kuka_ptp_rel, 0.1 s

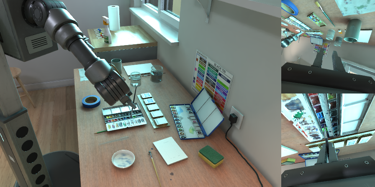R joints -12 58 -43 120 19 -72 84, 338 -448 84, 43 -36 -83, 63 77 0, 6. L joints 41 26 -34 72 -70 6 29, 582 104 222, 12 -87 -47, 98 18 -9, 26. Torso joints 854. Base. Camera -455 -1044 786, 70 48 -53, 57 -82 0

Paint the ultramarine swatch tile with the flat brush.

R: PTP_REL {A1 -0.36, A2 0.13, A3 0.48, A4 -0.08, A5 -0.65, A6 0.27, A7 0.51}
R: GRIP(0.0)
L: PTP_REL {A1 0.06, A2 -0.06, A3 -0.05, A4 -0.10, A5 0.00, A6 -0.02, A7 -0.01}
